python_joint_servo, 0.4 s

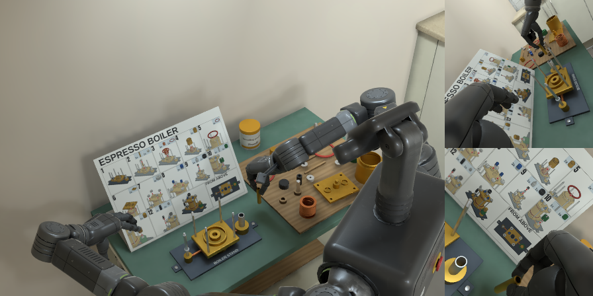R joints 71 57 -83 127 37 -83 83, 439 -216 130, 1 -1 -100, 98 -18 1, 0, tips 15 37 125, 16 58 126, 7 45 65, -10 42 57, -22 41 52. L joints 77 22 -42 31 101 -99 -87, 597 193 208, -3 -28 -96, 9 96 -28, 96, tips 15 12 123, 21 -106 124, 4 -106 125, -13 -107 122, -28 -104 102. Torso joints 291. Base. Camera -147 727 1281, 45 -60 -66, -83 -56 -6
right.servo_j([1.234, 0.991, -1.442, 2.210, 0.641, -1.442, 1.441])
right.gripper.move(0.000)
right.move_thumb(0.015, 0.037, 0.125)
right.move_index(0.016, 0.058, 0.126)
right.move_middle(0.007, 0.045, 0.065)
right.move_ring(-0.010, 0.042, 0.057)
right.move_little(-0.022, 0.041, 0.052)
left.servo_j([1.344, 0.385, -0.739, 0.549, 1.758, -1.723, -1.517])
left.gripper.move(0.096)
left.move_thumb(0.015, 0.012, 0.123)
left.move_index(0.021, -0.106, 0.124)
left.move_middle(0.004, -0.106, 0.125)
left.move_ring(-0.013, -0.107, 0.122)
left.move_little(-0.028, -0.104, 0.102)
torso.move(0.291)
base.move(0.000, 0.000, 0.000)

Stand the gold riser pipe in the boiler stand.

right.servo_j([1.311, 0.644, -1.394, 2.067, 0.685, -1.714, 1.568])
right.move_thumb(0.016, 0.045, 0.122)
right.move_index(0.017, 0.051, 0.123)
right.move_middle(0.006, 0.045, 0.065)
right.move_ring(-0.011, 0.043, 0.057)
right.move_little(-0.021, 0.041, 0.052)
left.servo_j([1.343, 0.388, -0.738, 0.555, 1.759, -1.723, -1.514])
